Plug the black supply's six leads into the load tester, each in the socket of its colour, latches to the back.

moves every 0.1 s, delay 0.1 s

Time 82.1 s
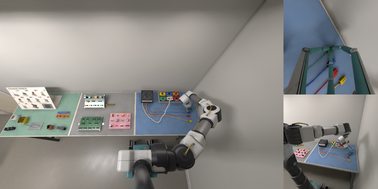C560 R644795369556583499539472412013t500488699i510506699m489508700e616670308

Rt500506498i494496498m508494497
Rt500507498i492495497m509494497
hold
hold
Rm507493496
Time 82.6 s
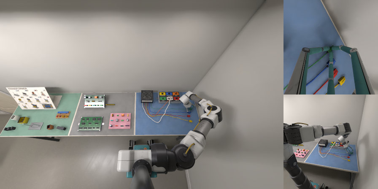C560 R644795369556583499540472412011t500489699i509505698m490508699e616670308

R499498499t500507498i492496497m509492496
R499495499t500508497i490495496m510491495
R499491499
R498486498t500507498i496498499m509491496
R499481498t500505498i502501501m507491496
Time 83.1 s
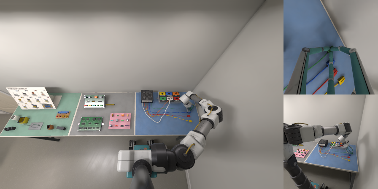C560 R644794368556583499540472413007t500489699i504503696m490508699e616670308

R499477498t500506498
R499479499
R498486499i500500501m506491497
hold
hold
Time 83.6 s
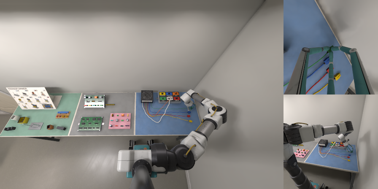C560 R644787368556583499540472413008t500489699i506504698m490507699e619665305

hold
Rm506490496
hold
hold
hold
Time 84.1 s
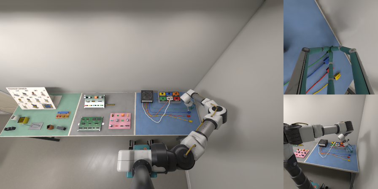C560 R644787368556583499540472413008t500488699i506504698m489507699e619665305

R494488501498496501500
R488476503496492503500i501500500m508491496
R482461505495487505500
R478453505493484507500
R475448507492482508500e513474484
